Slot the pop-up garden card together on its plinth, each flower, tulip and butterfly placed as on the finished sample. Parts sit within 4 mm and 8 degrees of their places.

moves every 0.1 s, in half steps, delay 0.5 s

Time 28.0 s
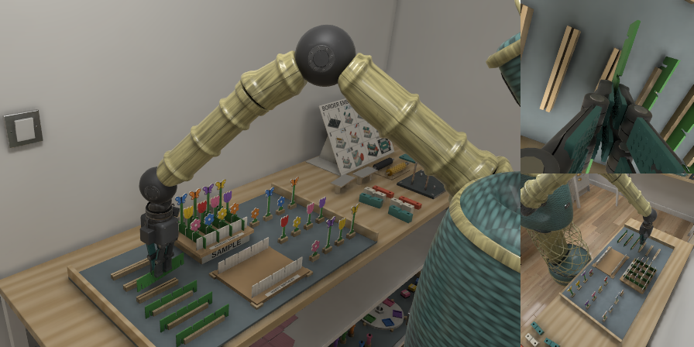C524 R450680499499600501582501442002e536541482

R540496508500464498500
R540496508500464500500
R540498508500464500500
R540498508500464498500e531492539
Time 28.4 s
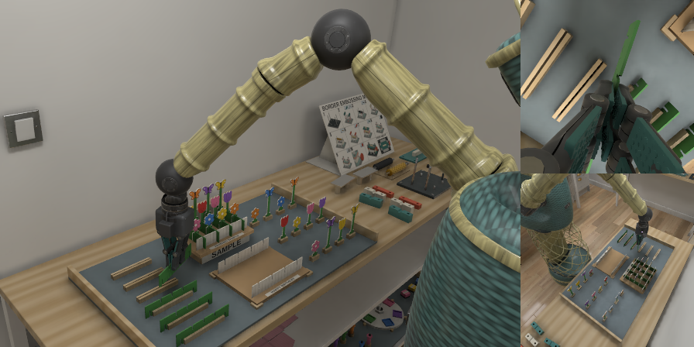C524 R459676501499600500594501467002e543534489

R540500508500464498500
R540500510500464498500
R540498508500464500500
R539498506500464500500
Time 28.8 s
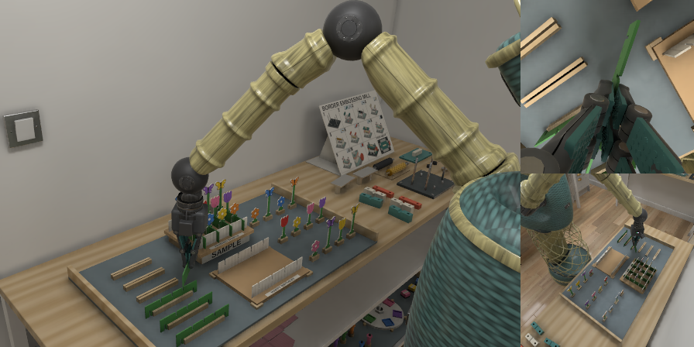C524 R468675503499600500600501494002e550530495

R542500507500464500500
R544502509500464498500
R546502511500464498500e537496539
R548500510500464498500e539496540
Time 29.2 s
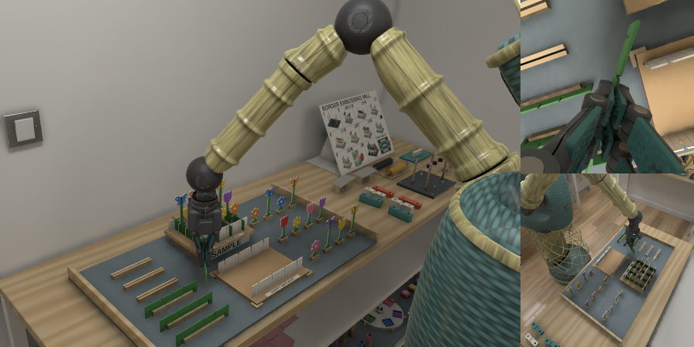C524 R477675505500600500598500521002e556528503

R552500510500464500500e541494538
R552504510500466500500
R542512507500474500500
R525520504500484498500
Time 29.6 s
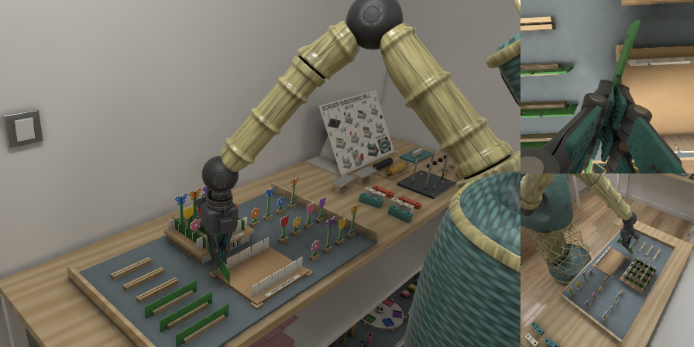C524 R486675507500600500588500547002e563526509

R511516502
hold
R502500500
hold
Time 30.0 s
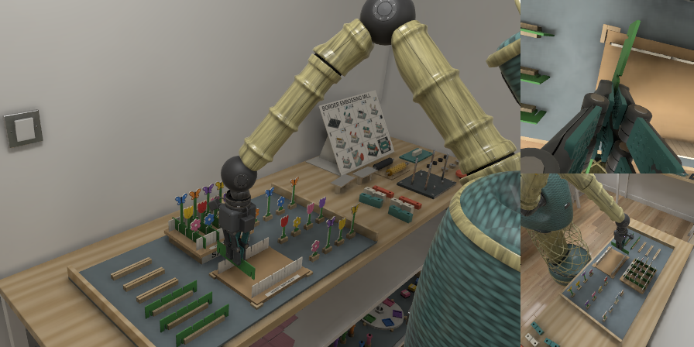C524 R497676509500600500574501568002e572525517

hold
hold
R500500500
R502506500
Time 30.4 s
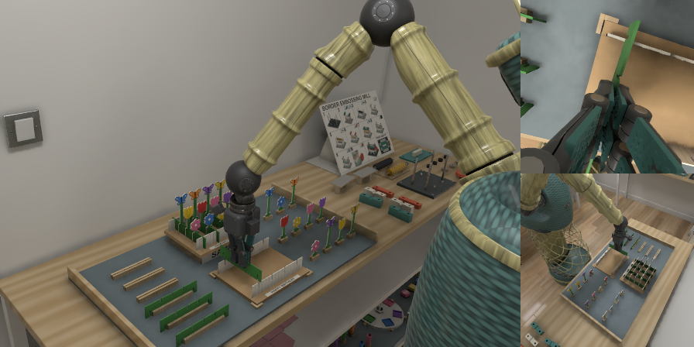C524 R499679509501600499570500571002e572526519

R502510500
R502512500500500502500
R502510500
R502510500
R500510500
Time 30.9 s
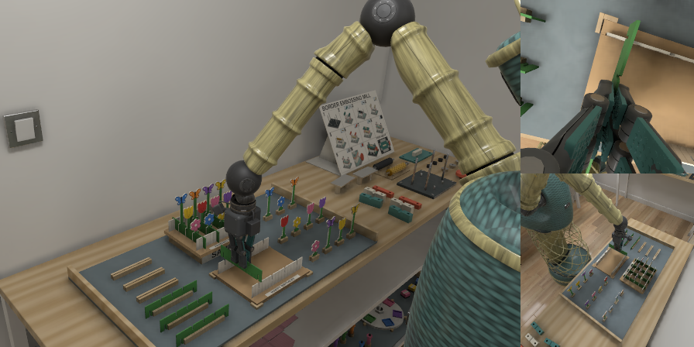C524 R499679509501600500570500571002e572526519

R500512498
R500512498
R500512500
R500510500
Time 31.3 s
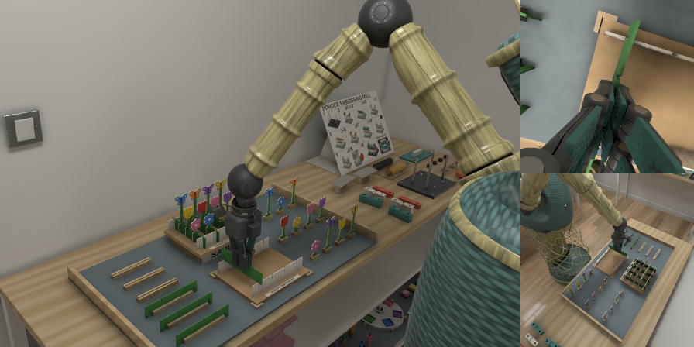C524 R500681510500600500571500571002e571527519

R500510500
R500510500
R500510500
R500512500
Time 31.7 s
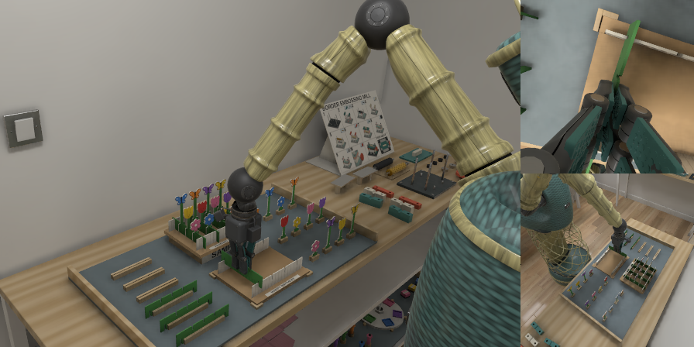C524 R500684509500600500571500571002e569528519

R500512500
R500512498
R500510498
R500508500
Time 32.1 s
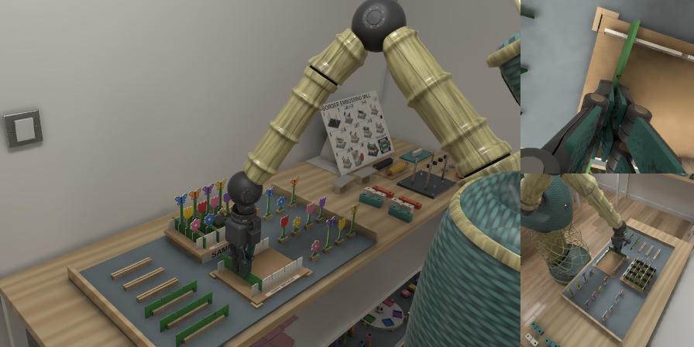C524 R500686509500600500571500571002e568530519

R500504500500500500510
R500502500500500500508
hold
hold
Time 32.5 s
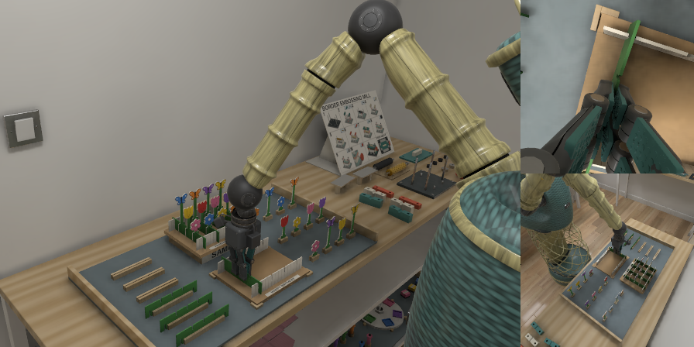C524 R500689510500600500571500571002e566531519

hold
hold
R500470500e523486506
R496444499500502500500e537474504
